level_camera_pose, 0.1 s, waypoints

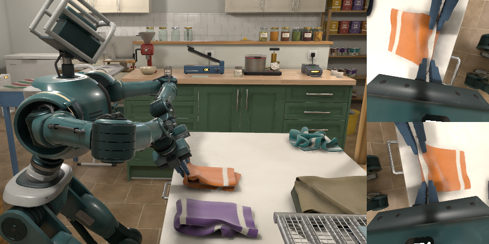R 4 464 1004, 41 82 40, 89 -45 -1, 5. L 3 464 1096, 42 85 -32, -89 45 2, 8. Base. Camera 1312, 0 28 96, 100 0 0
R501616501541582540589455499005 L501616524542585468411545502008 B500500500

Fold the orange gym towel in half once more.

R497618501544581539588452500004 L497618524544584468412547502004
